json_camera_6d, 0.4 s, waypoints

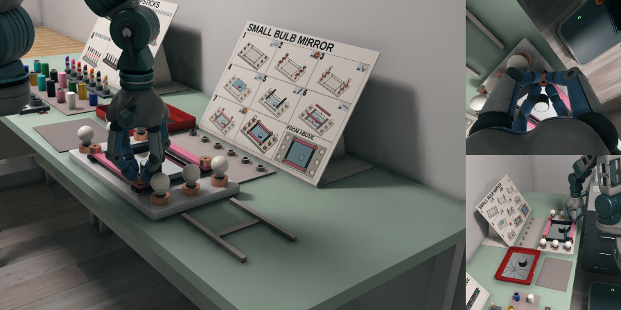R -173 27 1055, -4 92 39, -69 -30 66, 17, tips 0 -18 157, 18 0 157, 0 18 157, -18 0 157. Camera 501, 4 -92 -38
{"arm": {"position": [-0.173, 0.027, 1.055], "rotation": [-0.727, 0.241, -0.643, -0.685, -0.303, 0.662], "gripper": 0.017, "thumb": [0.000, -0.018, 0.157], "index": [0.018, 0.000, 0.157], "middle": [0.000, 0.018, 0.157], "ring": [-0.018, 0.000, 0.157]}}

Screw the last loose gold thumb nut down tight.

{"arm": {"position": [-0.173, 0.031, 1.057], "rotation": [-0.979, -0.113, 0.172, 0.202, -0.369, 0.907], "gripper": 0.017, "thumb": [0.000, -0.018, 0.157], "index": [0.019, 0.000, 0.158], "middle": [0.000, 0.017, 0.157], "ring": [-0.018, 0.000, 0.157]}}
